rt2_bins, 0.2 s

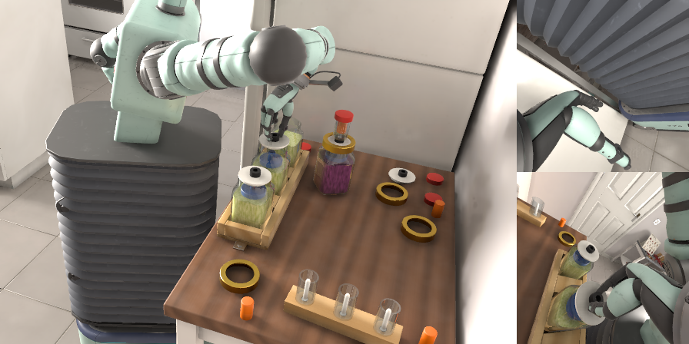R 308 -249 984, 1 0 -100, -83 -56 0, 9, tips 13 23 105, 13 52 106, 6 37 53. L 53 285 513, 0 0 -100, -65 76 0, 81, tips 13 10 103, 18 -89 104, 3 -89 105. Base. Camera 183 -1212 1521, 8 83 -55, 100 -5 8

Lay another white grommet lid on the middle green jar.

0 128 128 128 128 128 128 255 128 128 128 128 128 128 128 128 128 128 128 128 128 128 128 0 128 128 128 128 128 128 128 128 128 128 128 128
